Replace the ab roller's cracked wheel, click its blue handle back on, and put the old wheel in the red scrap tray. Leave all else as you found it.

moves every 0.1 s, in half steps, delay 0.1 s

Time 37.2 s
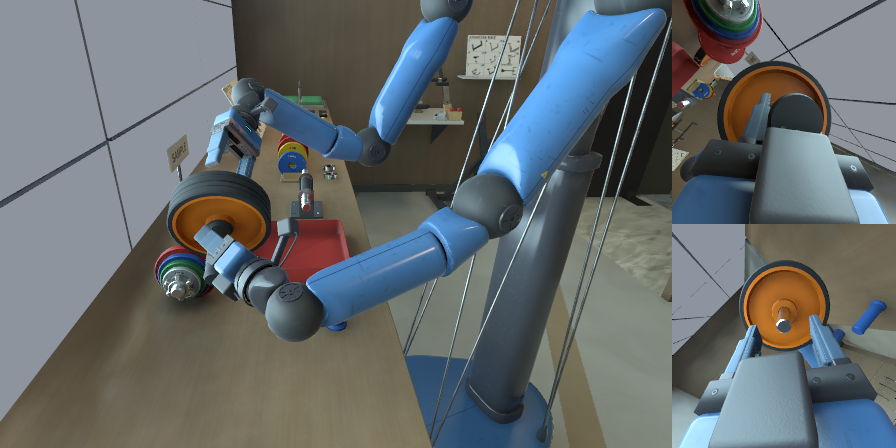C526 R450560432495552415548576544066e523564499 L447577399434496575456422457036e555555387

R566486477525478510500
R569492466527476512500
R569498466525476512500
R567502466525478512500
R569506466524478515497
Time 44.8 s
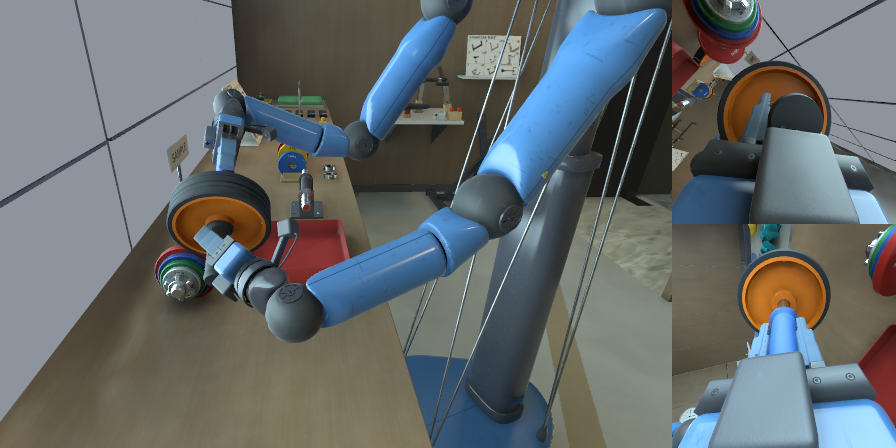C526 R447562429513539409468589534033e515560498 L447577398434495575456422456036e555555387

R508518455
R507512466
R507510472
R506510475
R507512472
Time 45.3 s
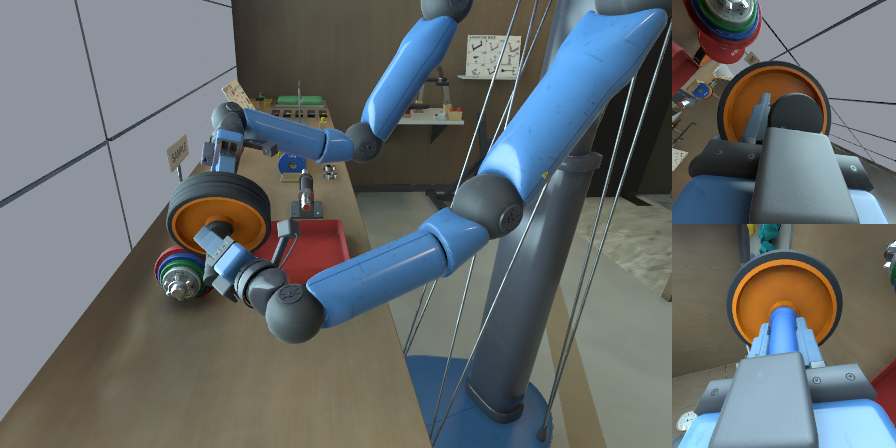C526 R448567419512539409468589533033e516560495 L447578397433496574456422456036e555555386

R508514468
R507512472
hold
hold
hold
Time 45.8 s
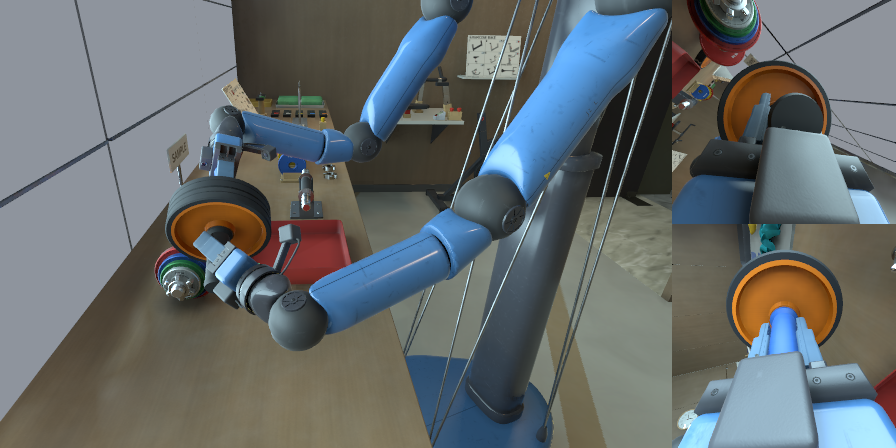C526 R448568417513539409468589533033e516560494 L447578395433496574456422456036e555555386

R504504494
R502498506
R501496510
R502496512
R500494513
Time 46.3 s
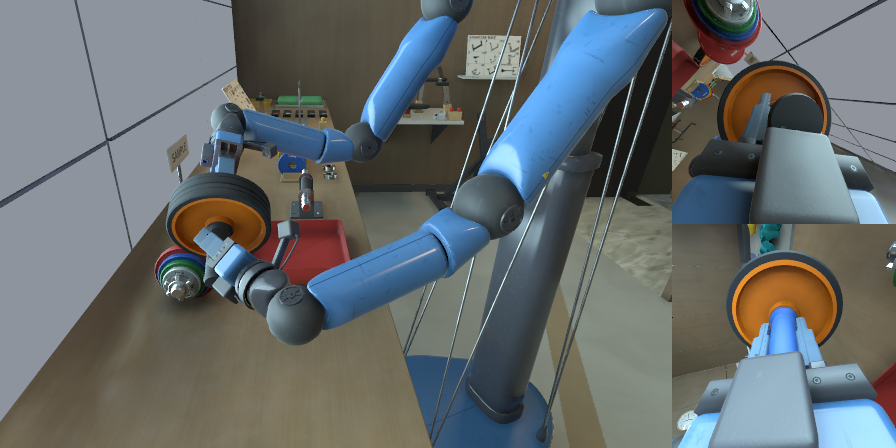C526 R448567420512539409468589533033e516560495 L447577398434495575456422456036e555555387

R500494513
hold
hold
hold
R502496506500500500525
hold
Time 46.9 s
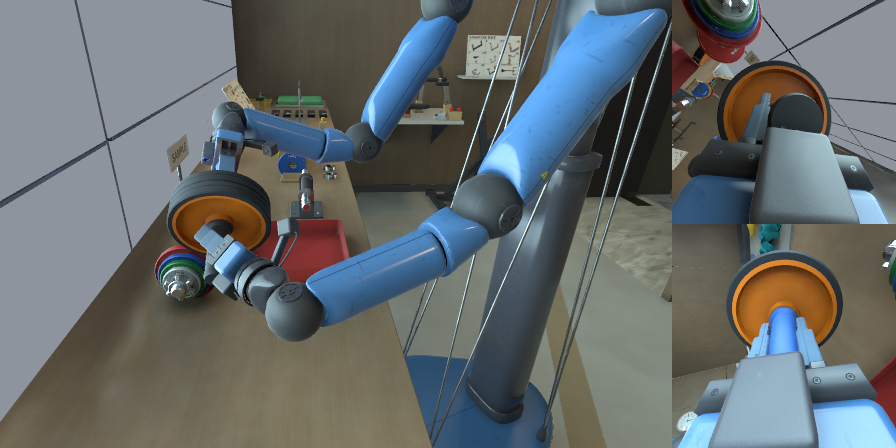C526 R448566421512539409468589533033e516560496 L447577399434495575456422456036e555555387

hold
hold
hold
hold
hold
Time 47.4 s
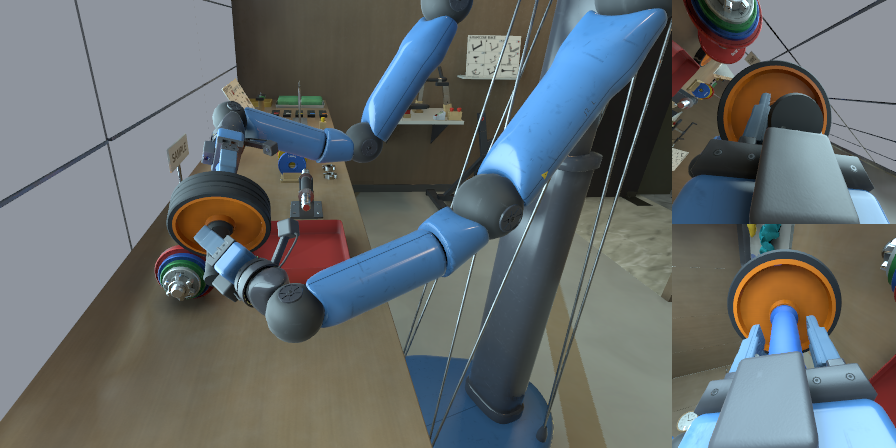C526 R448566421512539409468589534058e516560496 L447577398434496575456421456036e555555387

hold
R498492513
R496482537
R492472562
R490466582
R485470592504498501500 L513500495501502497500
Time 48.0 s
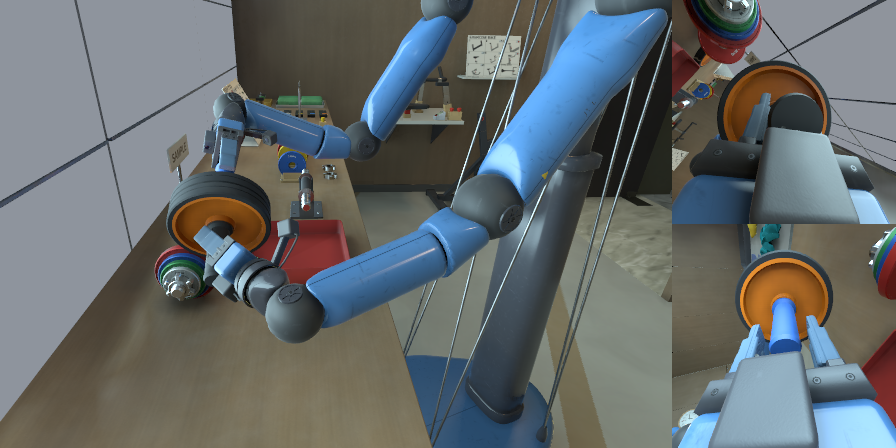C526 R446561434512539409468589534058e515560501 L447577398434496575456421456036e555555387

R482488595511498502500 L533512484495502493500
R478510594520500504503 L554524473492504488500
R474530589531500504500 L574532462488506485500
R471540586534502507504 L586532455485506482500
R470544584533506510500 L588534455485506480500
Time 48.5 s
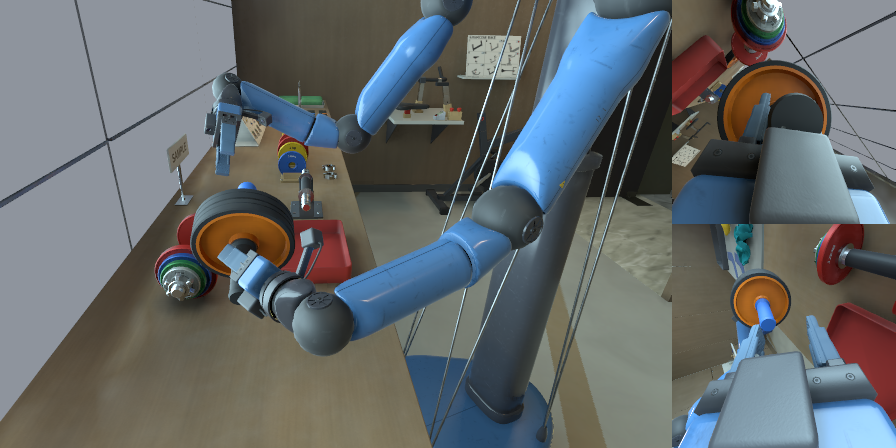C526 R439565459510558419465578552062e509557508 L462585390438513577445423468036e566561386

R470544584534508512500 L588534455485506480500
R469544583534508514500 L586536455484506478500
R471544582534508514503 L585544458484508478500
R471546580534506512500 L581552459485508480500
R472546579536502507500 L566558464488506483500
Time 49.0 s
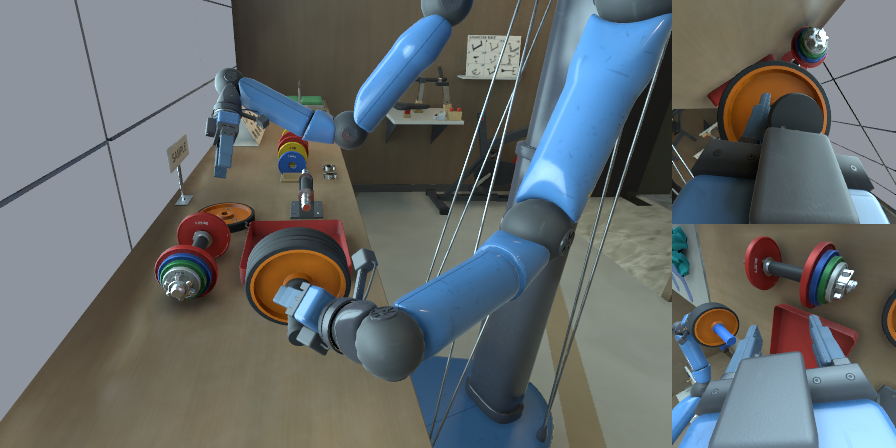C526 R431578482497581441462554575065e508556512 L486597377448538576429432486036e576565385

R474546579537498502500 L543560479494502487500
R474546579535496496500 L522552490497502492500
R478548577535494490500 L509534497
R478550577535494492500 L502518499499500498522
R476552578535498498500 L501506502
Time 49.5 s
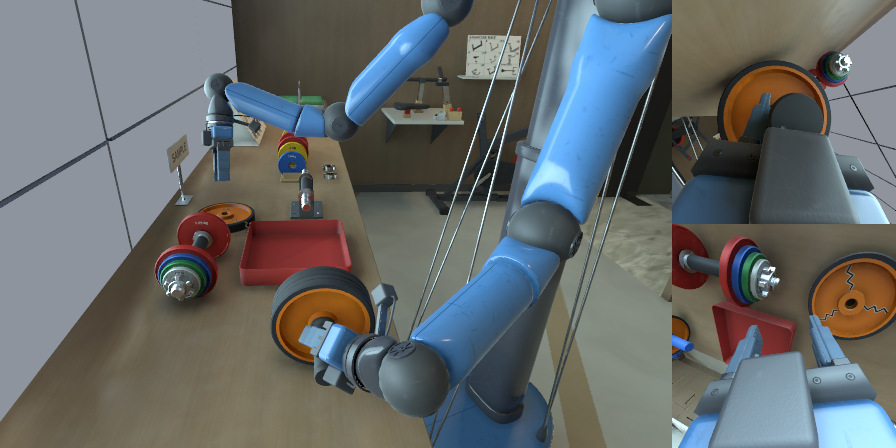C526 R424591504503596471460528587065e501550514 L492610374452546575424436491036e576565384

R474556577535500505500 L501500502
R474562572536500507500
R480560558529500505500
R486552534518500504500 L501500502500500500500
R493534515511500502500
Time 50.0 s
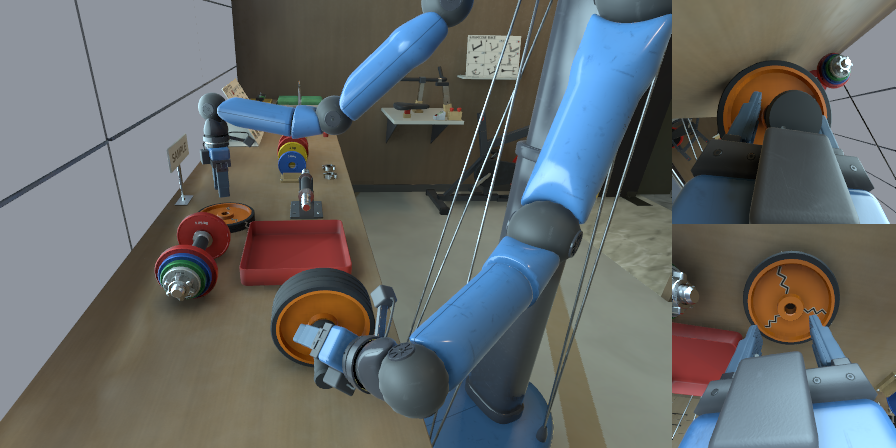C526 R419607521500600498460502591065e498548515 L492610374452546575424436490058e576565384

R498514505
hold
hold
hold
hold
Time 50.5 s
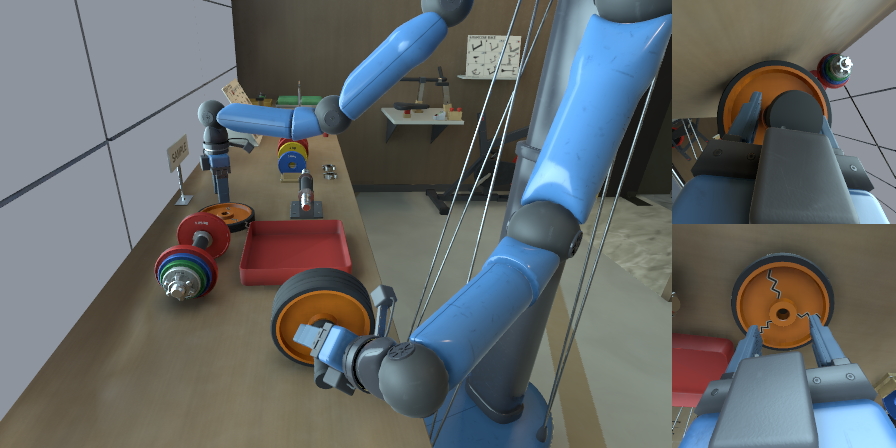C526 R418609522500600500460500591065e498548514 L492610374452546575424436490058e576565384

R499500498 L500500500
hold
R499500498
L500500500
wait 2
R503524501 L516484490500500500504
R505548502501502502500 L533466480500500500511
R507552502 L548452473
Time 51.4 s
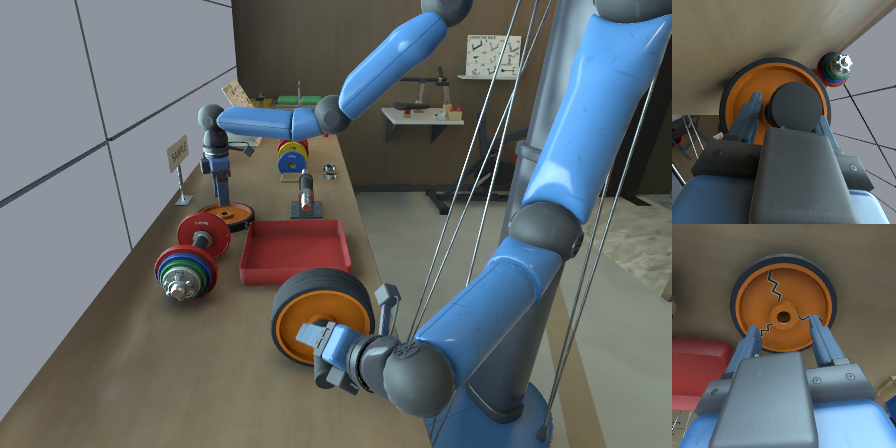C526 R418615522500600500460500592065e498548514 L495607372452546575424436490058e578565384

R505546502 L557440468500500500518
R503534501 L560438465499498503500
R500522500498500501460 L556442466499494503512
R500512500498500501460 L543456472499492503500
R500504500500500500460 L528468482497490503500
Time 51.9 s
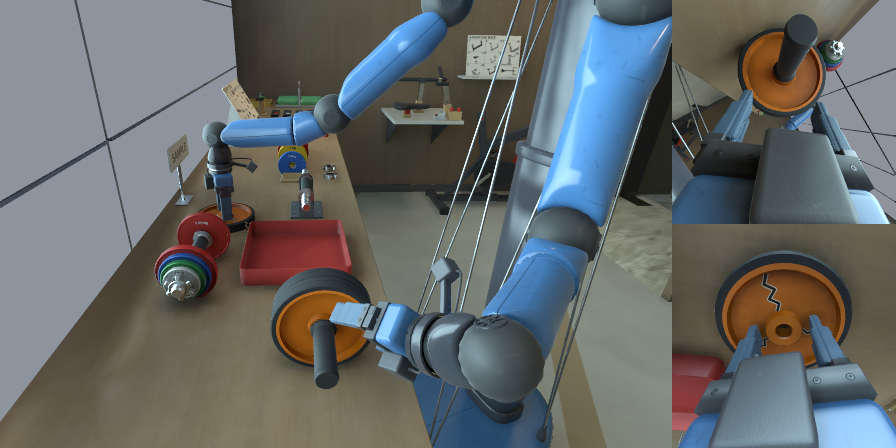C526 R419623522499600500460500592065e497547515 L509591362448546572425435488080e586568386

L514484491497494503500
R500500500500500500460
R500500500500500500460
R500500500500500500490
R500500500500500500490
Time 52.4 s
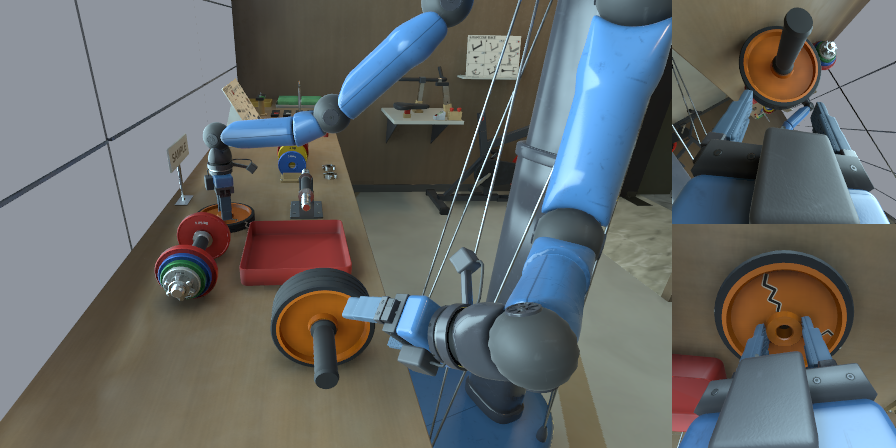C526 R419623522500600500460500592046e497547515 L511589361445546570427433487080e588568387

R500500500500500500490
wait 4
R500474500
R501448497
R506422494
R517408488
R528404478
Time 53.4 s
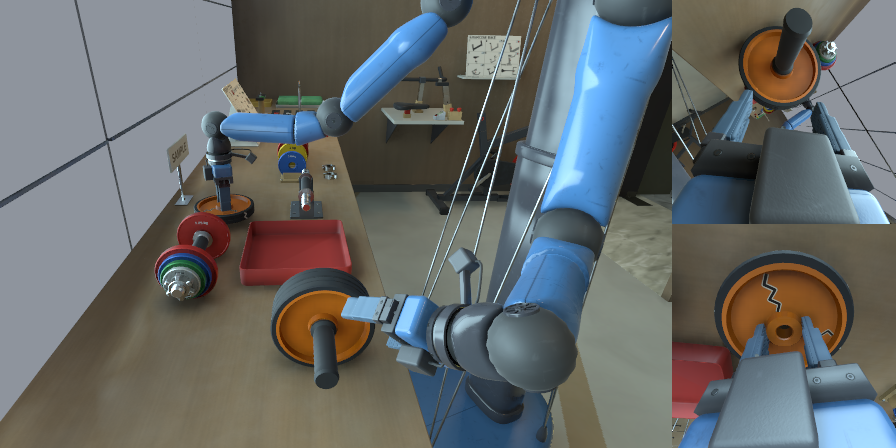C526 R420611521499600500460500592046e501550514 L511590361445547570427433487080e588568387

R538412468500500500500
R545428459501500508500
R553444450500500517500
R561458443499500522500
R565470437497500522500
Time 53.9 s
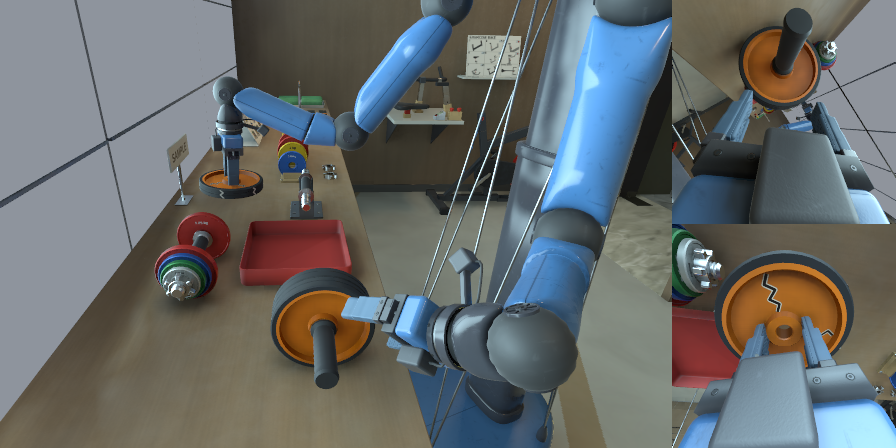C526 R432591510490599500461496592046e515561508 L511590361445546570427433487080e588568386

R570486433496500518500
R572498433496500512500
R574510432495500504500
R574522432495498498500
R573534435495498493500
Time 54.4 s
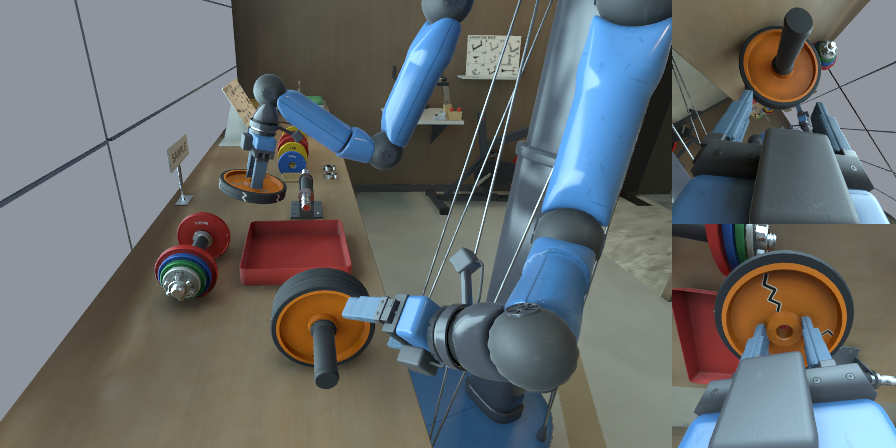C526 R451590492478598497461494592046e536569504 L511589361445546570427433487080e588568387

R572542439499500490500
R570550444501500485500
R565560448502500480500
R556572455505500477500
R547576465505500479500
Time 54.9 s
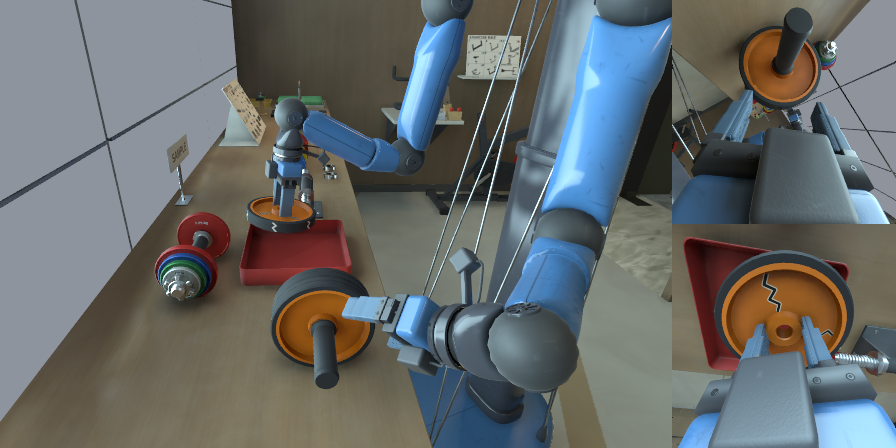C526 R470604476491600497461499592046e546571503 L511589361445546570427433487080e588568387

R532576476504500488500
R517570488
R507550495
R502528499498500501520
R500512500
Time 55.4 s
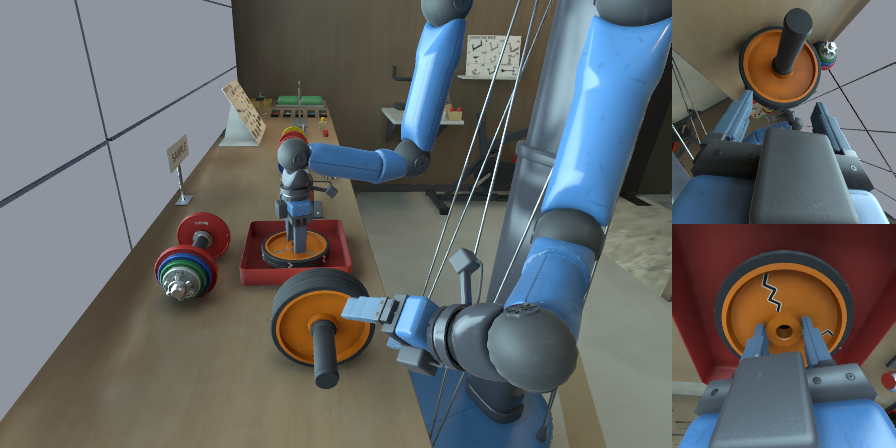C526 R476622471499600500461500592046e549572503 L511589361445546570427433487080e588568387

R500504500
hold
hold
hold
hold
R501480502500500500504
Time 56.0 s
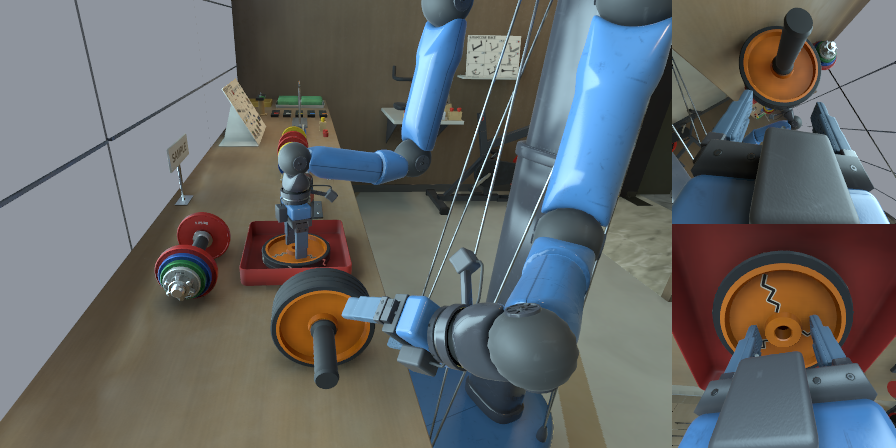C526 R476623471499600500461500592066e549572503 L511589361445546570427433487080e588568387

R501456502500500500510
R499434498499500503500
R497420499496500508516
R496418499493500515500
R495424498490500520503
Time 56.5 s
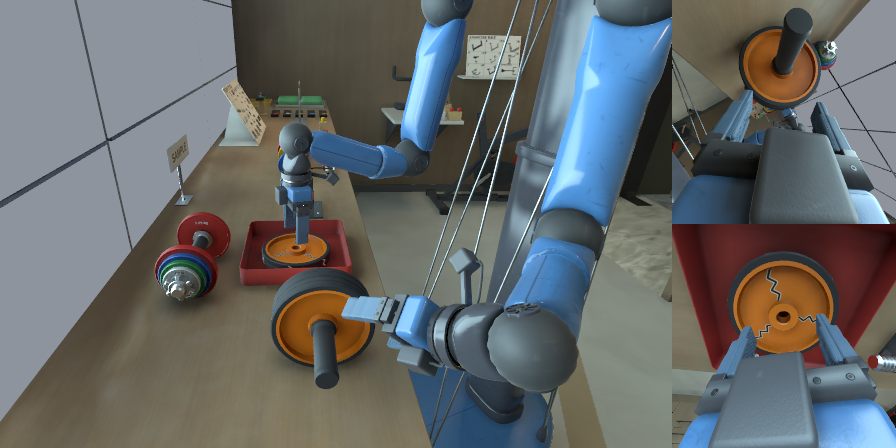C526 R475607471495600498461500592082e549572503 L511590361445546570427433487080e588568387

R497440497492500520500
R497460499494500515500
R498480501
hold
hold
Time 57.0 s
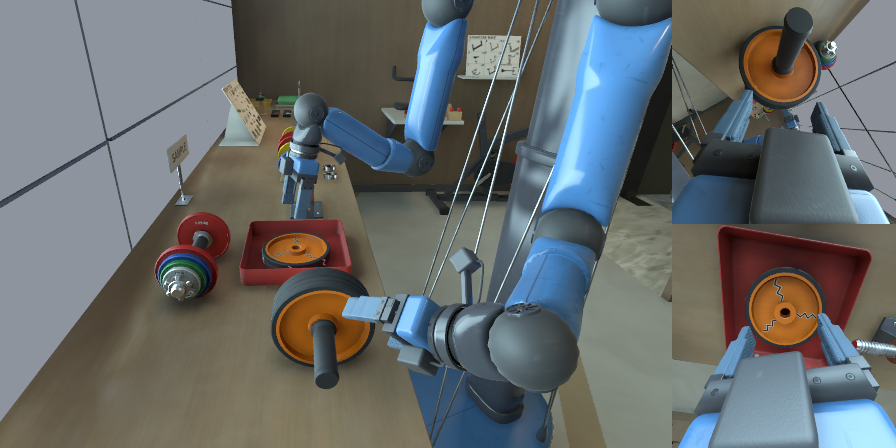C526 R475595470482598492461500592085e551572504 L511589361445546570427433487080e588568387

hold
hold
hold
hold
hold
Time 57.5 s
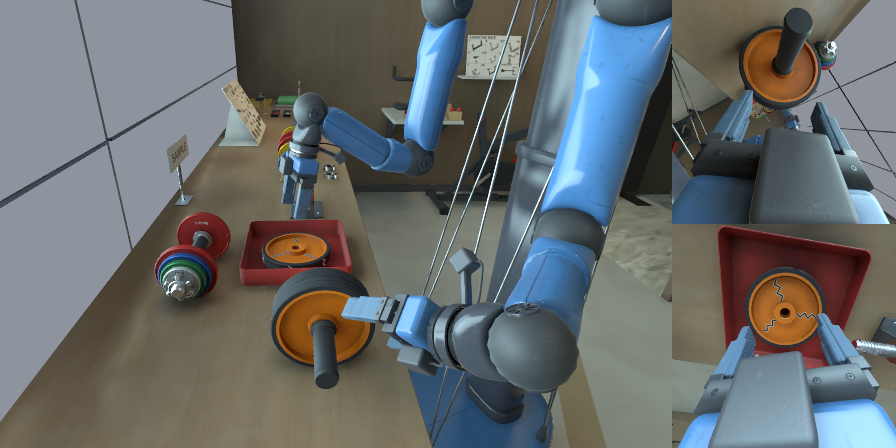C526 R475596470482598492461500592085e551572504 L511589361445546570427433487080e588568387

hold
hold
hold
hold
hold
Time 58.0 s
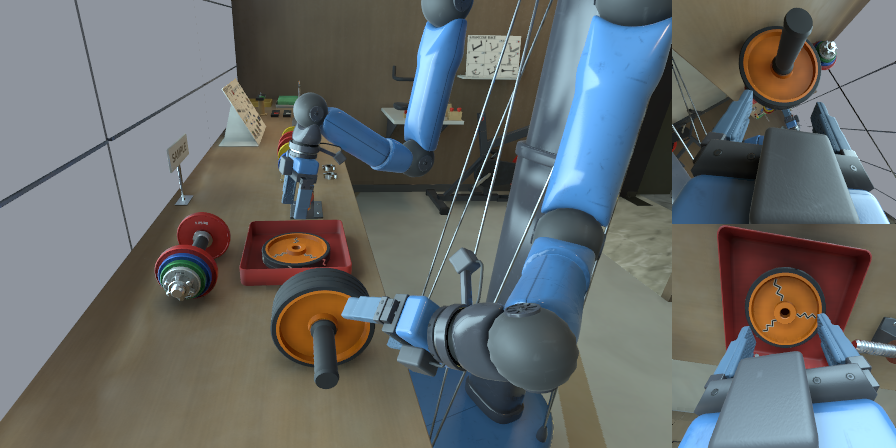C526 R474596470482598492461500592085e551572504 L511589361445546570427433487080e588568387

done
